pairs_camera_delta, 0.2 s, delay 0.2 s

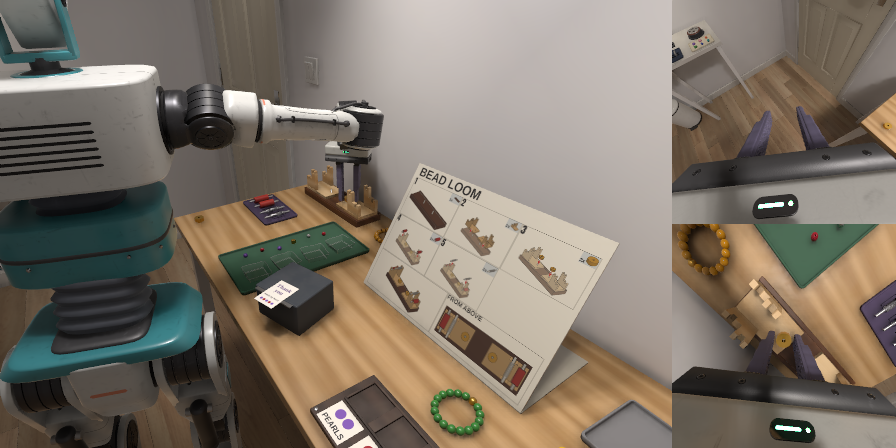R 39 -83 1286, 2 88 47, -95 -12 28, 35. L -823 -258 1098, -1 29 96, 100 -4 2, 46. Camera 586, -2 -88 -47

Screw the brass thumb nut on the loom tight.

R: position x=+0 y=+0 z=+0 rotation rx=+0.0 ry=+0.3 rz=+0.2 grip=-21 | L: position x=+0 y=+0 z=+0 rotation rx=+0.0 ry=-0.1 rz=+0.0
